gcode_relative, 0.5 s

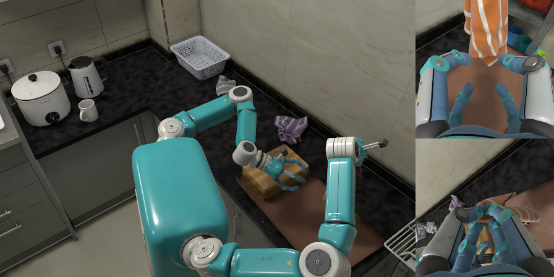R 568 -128 410, 60 43 -67, -60 -31 -74, 0, tips 0 -6 124, 7 0 126, 0 7 126, -5 0 127. L 448 -29 226, 78 -48 -41, -12 -75 65, 50, tips 0 32 123, 32 0 123, 0 -31 123, -32 0 123. Base. Camera -28 -786 1259, 15 71 -69, 96 -27 -7

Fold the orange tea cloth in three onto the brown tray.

T2 G91 G1 X0.0 Y0.0 Z0.0 A0.0 B0.0 C0.0 S49.8
